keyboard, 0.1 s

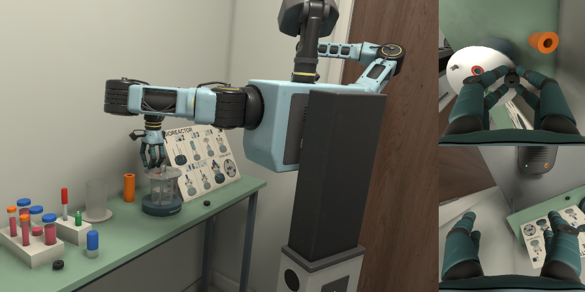R 335 136 1355, 0 100 0, -86 0 -51, 112, tips 19 -66 131, 19 66 131, -19 66 131, -19 -66 131. L -223 382 1173, 0 100 0, -66 0 75, 11, tips 18 13 131, 19 -14 131, -19 -13 131, -19 13 131. Base. Camera 546, 2 24 97, 100 -8 0

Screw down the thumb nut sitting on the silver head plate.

L> q12
